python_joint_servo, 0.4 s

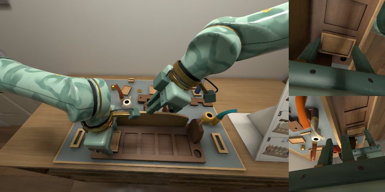R joints 150 29 -123 125 -61 40 -29, 416 -11 152, 0 51 -86, -100 0 0, 18. L joints 112 36 -94 140 125 -104 46, 349 115 54, 1 0 -100, -100 0 -1, 67. Torso joints 181. Base. Camera 220 3 411, 68 2 -73, 3 -100 0
right.servo_j([2.621, 0.506, -2.138, 2.180, -1.059, 0.706, -0.513])
right.gripper.move(0.018)
left.servo_j([1.959, 0.626, -1.649, 2.446, 2.174, -1.810, 0.809])
left.gripper.move(0.067)
torso.move(0.181)
base.move(0.000, 0.000, 0.000)

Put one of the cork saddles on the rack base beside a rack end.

left.servo_j([1.936, 0.626, -1.661, 2.447, 2.140, -1.807, 0.810])
left.gripper.move(0.061)
